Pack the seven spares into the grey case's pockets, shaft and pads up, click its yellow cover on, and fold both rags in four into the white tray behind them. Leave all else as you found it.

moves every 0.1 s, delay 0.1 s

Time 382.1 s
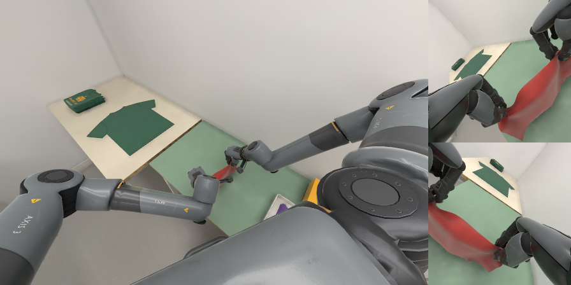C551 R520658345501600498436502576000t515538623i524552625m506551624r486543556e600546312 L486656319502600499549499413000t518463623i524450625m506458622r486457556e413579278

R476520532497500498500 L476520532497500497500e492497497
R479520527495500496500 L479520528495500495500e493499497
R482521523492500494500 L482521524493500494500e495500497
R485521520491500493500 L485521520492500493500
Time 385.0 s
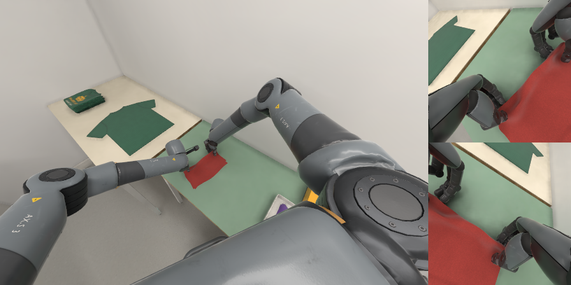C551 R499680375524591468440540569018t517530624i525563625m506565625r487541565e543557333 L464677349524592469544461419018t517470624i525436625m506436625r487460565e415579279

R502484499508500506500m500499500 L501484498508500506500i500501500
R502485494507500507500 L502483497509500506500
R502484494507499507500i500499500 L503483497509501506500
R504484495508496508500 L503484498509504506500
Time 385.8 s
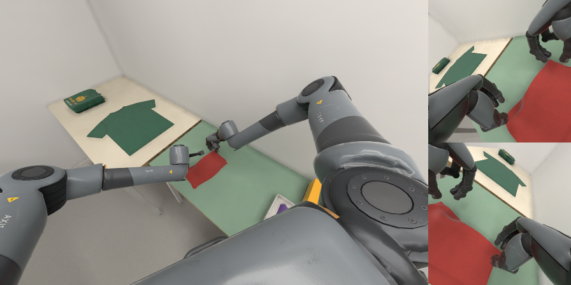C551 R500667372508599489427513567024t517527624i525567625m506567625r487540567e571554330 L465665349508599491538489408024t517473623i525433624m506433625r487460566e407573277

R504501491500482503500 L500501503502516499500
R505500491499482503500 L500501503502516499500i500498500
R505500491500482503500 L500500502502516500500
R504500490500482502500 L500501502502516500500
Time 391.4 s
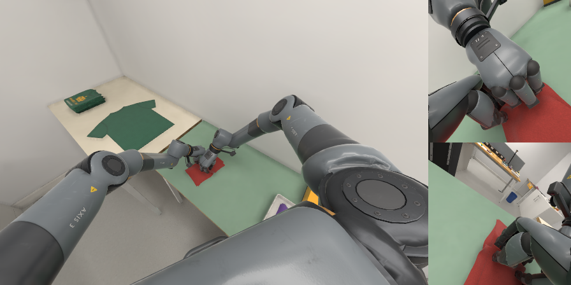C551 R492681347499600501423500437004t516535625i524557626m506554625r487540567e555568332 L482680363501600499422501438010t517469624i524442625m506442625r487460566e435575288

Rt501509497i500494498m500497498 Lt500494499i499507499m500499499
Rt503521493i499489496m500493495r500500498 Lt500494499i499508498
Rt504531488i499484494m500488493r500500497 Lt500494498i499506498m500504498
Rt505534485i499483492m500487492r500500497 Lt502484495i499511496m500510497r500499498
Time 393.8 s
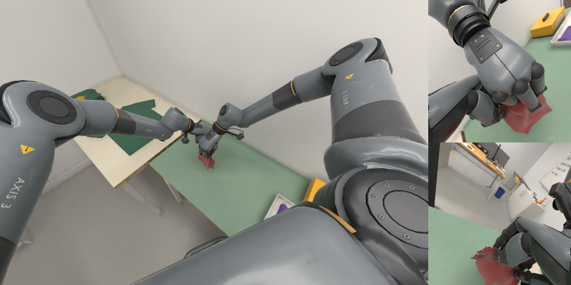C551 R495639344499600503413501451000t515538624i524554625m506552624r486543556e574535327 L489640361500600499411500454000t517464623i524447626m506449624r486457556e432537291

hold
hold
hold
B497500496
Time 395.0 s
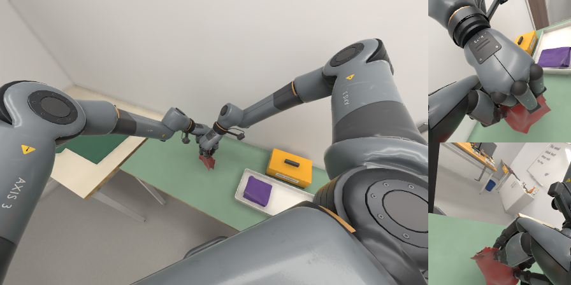C551 R494639344498600502412500452000t514538624i524553625m506552624r486543556e569535332 L489640361500600499411500454000t517464623i524447626m506449624r486457556e429537292

B459503441
B466502453
B476501468
R497501501 L497501502 B487501484
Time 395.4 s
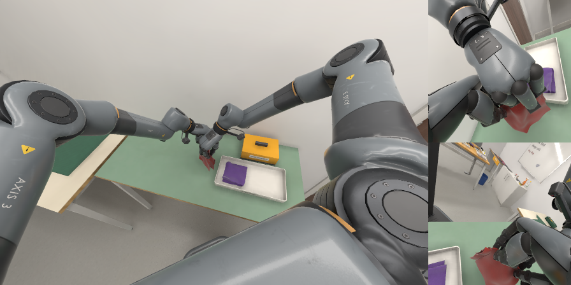C551 R495639344498600503412500452000t514538624i524553625m506552624r486543556e574535328 L489639361500600499411500453000t517464623i524447626m506449624r486457556e432537292

R494501502 L494502503 B496501494
B501501491
B501501479
R503501501 B500501464
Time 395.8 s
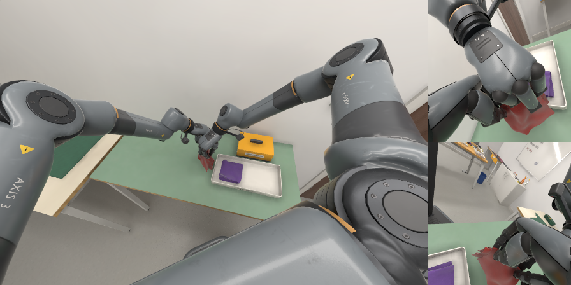C551 R495639344499600503412500452000t514538624i524553625m506552624r486543556e575535328 L489640361501600499412500453000t517464623i524447626m506449624r486457556e433537291

R506499499 L506498498 B500501452
B500501443
L502500500 B500501436
B500501431
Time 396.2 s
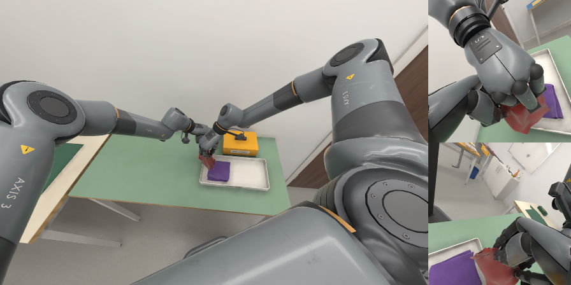C551 R495639344499600503412500452000t514538624i524553625m506552624r486543556e571535329 L489639361500600499411500453000t517464623i524447626m506449624r486457556e430537290

R499500500 B500501427
B501501423
L502499499 B501501422
B500501421
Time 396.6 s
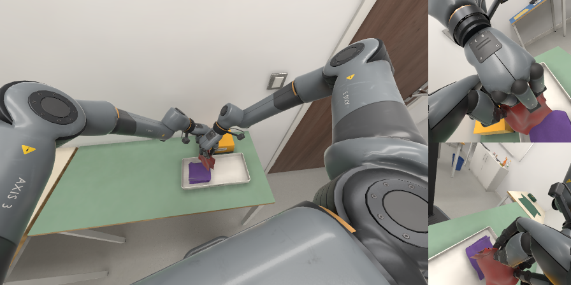C551 R495639344499600503412500452000t514538624i524553625m506552624r486543556e571535329 L489640361501600499411500453000t517464623i524447626m506449624r486457556e431537289

B500501424
B500501429
B501501435
B501501442
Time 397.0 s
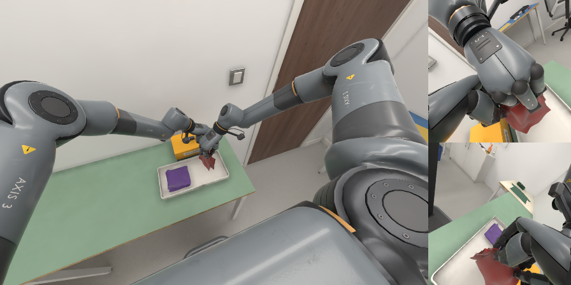C551 R495639344498600503412500452000t514538624i524553625m506552624r486543556e572535329 L489640361500600499411500453000t517464623i524447626m506449624r486457556e431537290

L499500500 B501501451
R499500500 B500501461
L498500499 B500501472
B501501484
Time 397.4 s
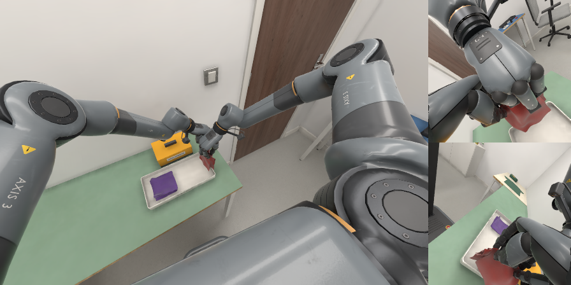C551 R495640344498600503412500452000t514538624i524553625m506552624r486543556e574535327 L489640361500600499411500453000t517464623i524447626m506449624r486457556e432537291

R497500499 L497499499
R497500500
hold
hold
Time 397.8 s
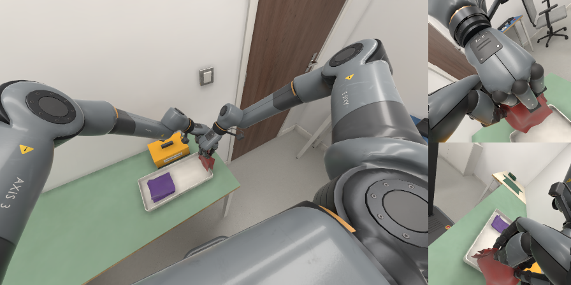C551 R495640344499600503412500452000t514538624i524553625m506552624r486543556e575535327 L489640361500600499412500453000t517464623i524447626m506449624r486457556e432537291

hold
R502500501 L502500501 B500500500
R506500507500499500500 L506500507500499500500
R511500513 L510500514e511512503
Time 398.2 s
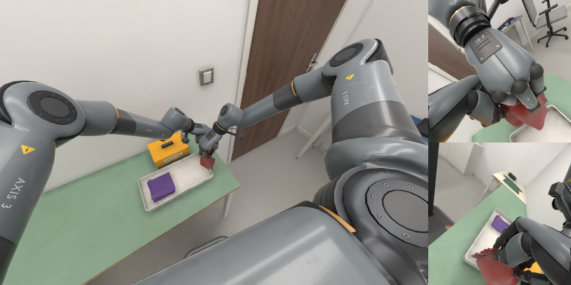C551 R495640344499600503412500452000t514538624i524553625m506552624r486543556e574535328 L489639361500600499411500453000t517464623i524447626m506449624r486457556e432537292

R517500520500498500500e508508498 L516501521500498500500e516521504
R522502525500498500500e509511498 L521503525500498500500e523528505
R522506524500498500500 L521506524500498500500e525533501
R517510518500498500500 L516510519501498500500e521535500
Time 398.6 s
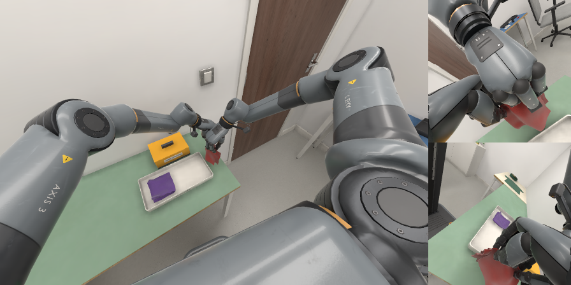C551 R503640354498600503414500450000t514538624i524553625m506552624r486543556e577538327 L497640371500600498413499451000t517464623i524447626m506449624r486457556e440546293

R509512510 L509511511e514530499
R503511504 L503510505
R500507500 L500507501
R500502500
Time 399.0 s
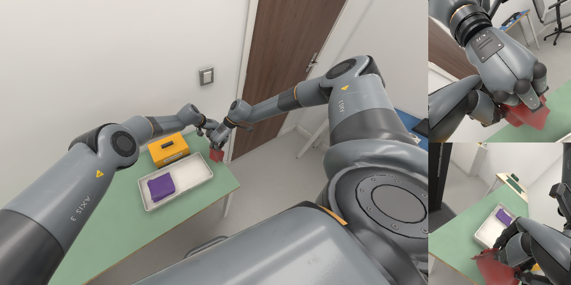C551 R507645358498600503414500448000t514538624i524553625m506552624r486543556e577542327 L500645375500600499414500450000t517464623i524447626m506449624r486457556e447558293

hold
hold
hold
hold
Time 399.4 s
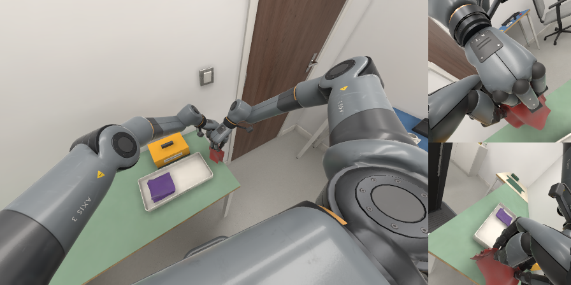C551 R506645358498600503414500448000t514538624i524553625m506552624r486543556e576542328 L500645375500600499414500450000t517464623i524447626m506449624r486457556e447559293

hold
hold
hold
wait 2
R494511497 L495511497e495510498
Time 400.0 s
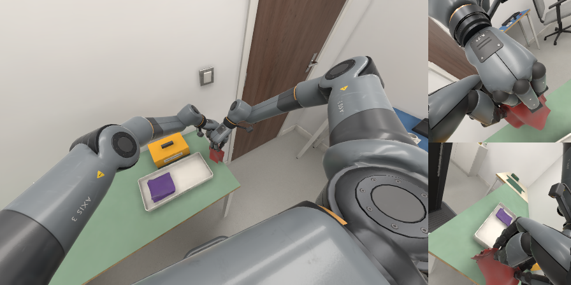C551 R506645358498600503414500448000t514538624i524553625m506552624r486543556e577542328 L500645375500600499414500450000t517464623i524447626m506449624r486457556e447559293

R487521492 L487521493e486517496
R474521485 L473523485499499500500e469508497
R462516479 L461517479500499499500e454494497
R455515473501499498500 L456514474501500498500e447494492
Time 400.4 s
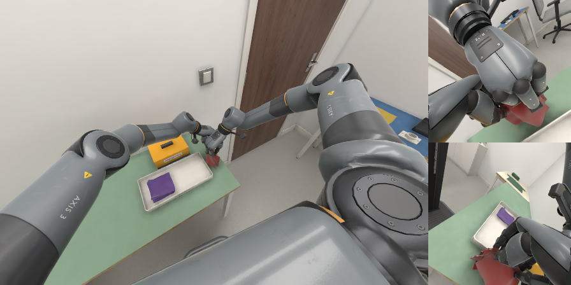C551 R500652354498600502414500448000t514538624i524553625m506552624r486543556e572547329 L494652372500600499414499449000t517464623i524447626m506449624r486457556e439563291

R454516472502499496500 L455515472502501496500
R459520474504500494500 L459520474503501493500
R465524478506500492500 L465524478505500491500
R470524483507500490500 L471526482506500490500
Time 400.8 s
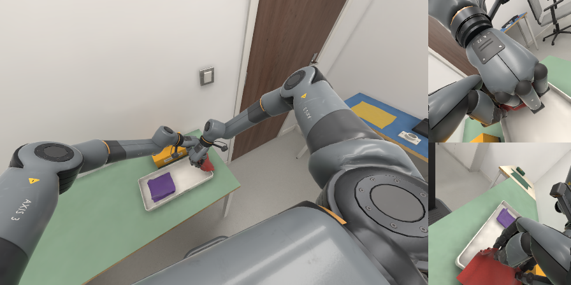C551 R481661342506600506415509448000t514538624i524553625m506552624r486543556e558550333 L475660360508600504414509450000t517464623i524447626m506449624r486457556e417564285

R475524485507500489500 L474525485506500489500
R477522486507500489500 L476524486506500488500
R478521486507500489500 L477522487506500489500
R477518486507500490500 L478519486506500490500
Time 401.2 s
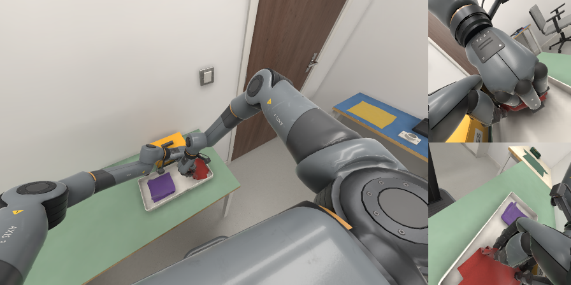C551 R471672336523596517418528450000t514538624i524553624m506552624r486543556e535550332 L464670354525596513417528451000t517464623i524447626m506449624r486457556e406581271

R478513486506500491500 L478513487506500491500
R481508488505500493500e464503484 L481509489505500492500
R485505491504500495500e476503487 L485506492504499494500
R492502495502500497500e487503493 L493503495
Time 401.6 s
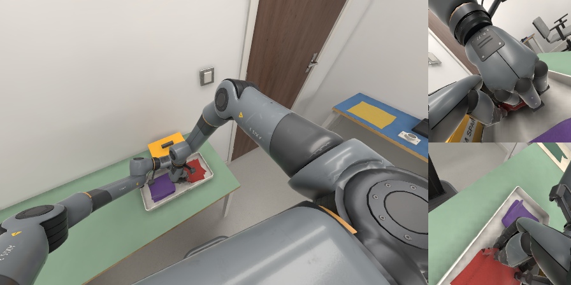C551 R463677331535591524423542453000t514538624i524553624m506552624r486543556e515552326 L456676350537590521422543454000t517464623i524447626m506449624r486457556e404592262

L498501499500500499500
hold
L501500501500500500500
hold
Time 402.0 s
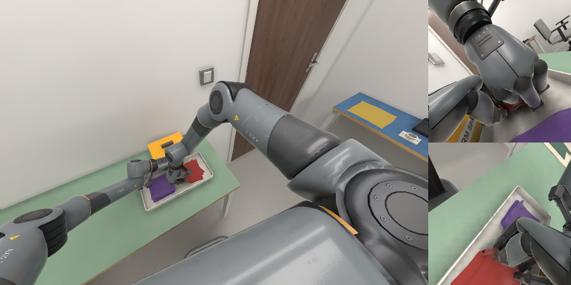C551 R461677330536590525424544453000t514538624i524553624m506552624r486543556e511552324 L454676349539590522423544454000t517464623i524447626m506449624r486457556e403593260

R500500499t506531486m500487493 L500500499
R499500499t505522491i499491496m500493496r500499502 L499499499t502478492i499513495m500506496r500501502
R498499499t503505497i500503499m500504499r500499505 L498499499t501494497i500498499m500495499r500501505
R498498499t503493499i501511500m500511500r500498509 L498498499t500506500i501491499m500488501r500503507
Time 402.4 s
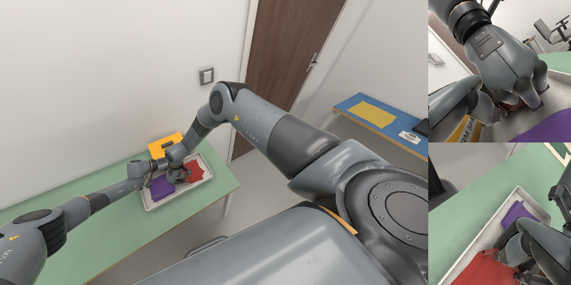C551 R461677330536590525424544453000t514538624i524553624m506552624r486542557e511552324 L454676349538590522423544454000t517464623i524447626m506449624r487458557e403593260

R498498498t502490500i501511500m500512500r500499508e502501501 L499497499t500508500i501489499m500488501r500502507
R498498498t501489501i501509500m500509501r500499505e505502502 L499497499t499510501i501490499m500491501r500501505
R499496499t500495501i500503501m500503501e505499502 L499496499t500504501i500496500m500497501
R500492500498500503500e514498507 L499493499498500503500m500499500
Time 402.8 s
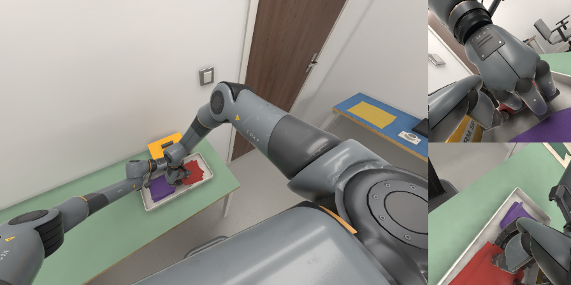C551 R460676330536590525424544453020t517529623i525565624m506565624r487540566e512553324 L453675348538590522423544454020t517471623i525435624m506435625r487460566e402592259

R501489501496500507500t500501500i500499500 L500488500496500507500m500501500
R504483502493500511500t500501500 L503482502493500511500
R506477502491500513500 L505475503492500513500
R506468504492500514500 L505466503492500514500
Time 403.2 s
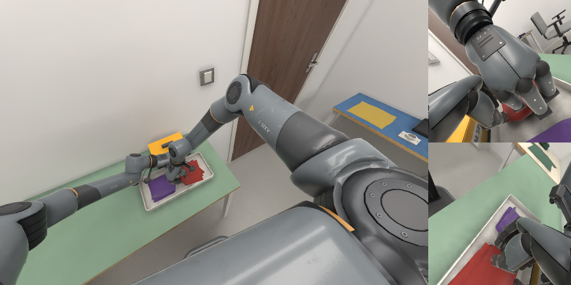C551 R460670330525595518419531450019t517529623i525565624m506565625r487540566e522552329 L454669349527595515418531451019t517471624i525435625m506435625r487460566e398584262

R505460503493500512500t500497500i500503500m500503500 L504459502493500512500t500502500i500498500m500498500
R504453501496501508500t500491500i501509500m500508500 L500453499495499507500t500508500i501493500m500492500
R506451498498503504500t500486500i501513500m500513500 L497451495497498503500t500513500i501487500m500487500
R514460495499509502500t500487500i501513500m500513500 L492461486498495501500t500514500i501486500m500486500
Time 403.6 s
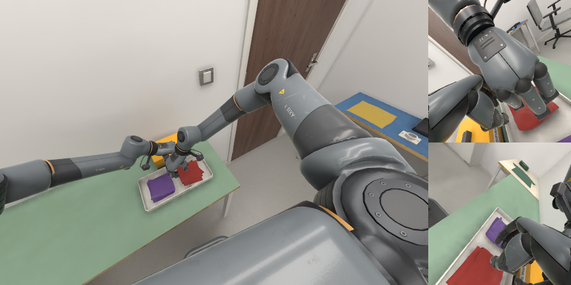C551 R461655330511599511415515449026t517526624i525568624m506568625r487540566e539546333 L453654348513599507415515449025t517474624i525433625m506433625r487460566e393561268

R524475493499515502500 L489475478497492501500i501491500
R529488492499517503500 L487488475497490501500
R531495492498517503500i500501500 L487495476497490502500
R531499492498518503500 L487499477497490502500
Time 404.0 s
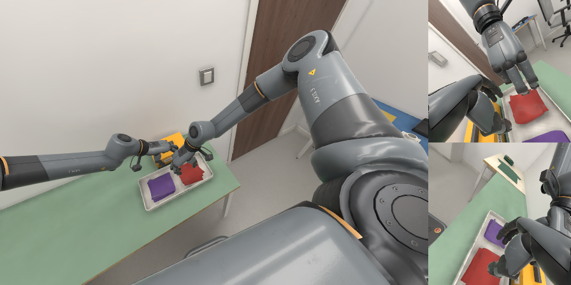C551 R472642327508599508406510469052t517513624i527581624m506581625r487540566e552533332 L448641339510599505423511437052t517487624i527419625m506419625r487460566e387547263

R530500491499518503500 L486500477497490502500
R530501490499517502500 L485501477498489502500
R531500489498517502500 L485501477498489502500
R531500488498518503500 L485500478497490503500
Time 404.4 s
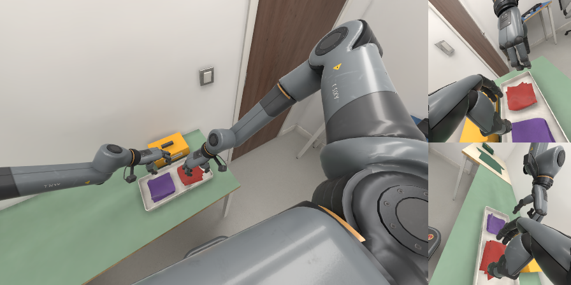C551 R485642323505600504400506495052t517513624i527581624m506581625r487540566e564528329 L442641329506600503434506425052t517488624i527419625m506419625r487460566e383541255

R530500488498517503500 L486500479498490503500
R528501490498515502500 L487500482498491502500
R524501491499513501500e530506487 L488501485498492502500
R517500492499510501500e526508488 L490501490499494502500
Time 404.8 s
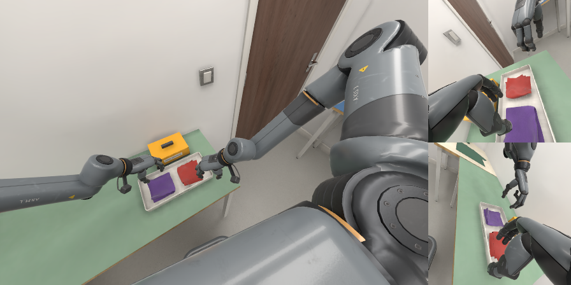C551 R497642318502600500402502520052t517513624i527581624m506581625r487540566e577528325 L436641320502600500445501416052t517488624i527419625m506419625r487460566e380535249

R512500494499507500500e518505491 L494500493499496501500
R506500498e509503495 L497500496
Re502501499
R500500500
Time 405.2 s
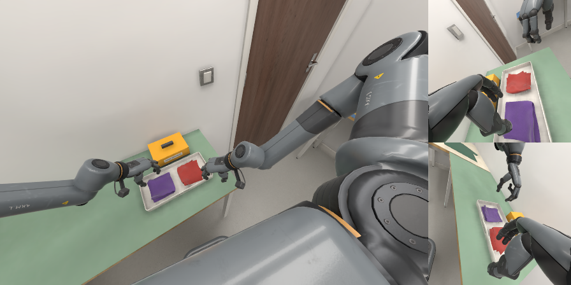C551 R502642316501600499404501528052t517513624i527581624m506581625r487540566e586530321 L433642318501600499449500414052t517488624i527419625m506419625r487460566e380533247

hold
hold
hold
R500500500
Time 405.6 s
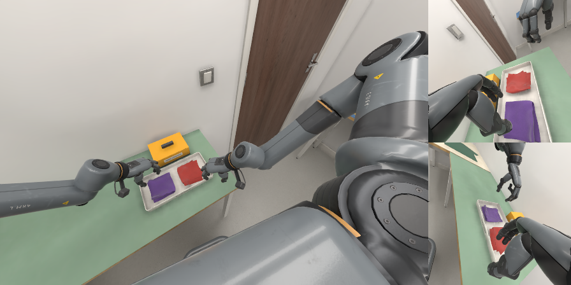C551 R502642316501600499404502528052t517513624i527581624m506581625r487540566e586530320 L434642318501600499449500414052t517488624i527419625m506419625r487460566e380533247

hold
hold
hold
hold
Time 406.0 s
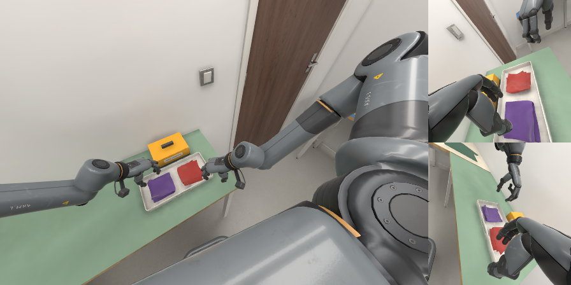C551 R502642316501600499404502528052t517513624i527581624m506581625r487540566e586530320 L434642318501600499449500414052t517488624i527419625m506419625r487460566e380533247

hold
hold
hold
hold
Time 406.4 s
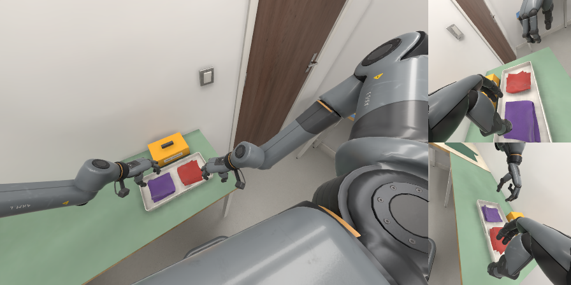C551 R502642316501600499404502528052t517513624i527581624m506581625r487540566e586531321 L433642318501600499449500414052t517488624i527419625m506419625r487460566e380533247

done
